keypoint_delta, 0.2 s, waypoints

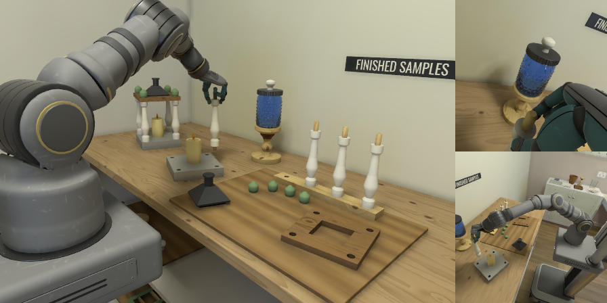R -36 165 1047, -5 91 41, 99 -1 14, 12, tips 13 23 104, 13 56 105, 5 38 53. Base. Camera 1199, 1 30 95, 100 -2 0

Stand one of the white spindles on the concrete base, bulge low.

R480507514506498504483498503t500509498i501491498m500500501 B500500500
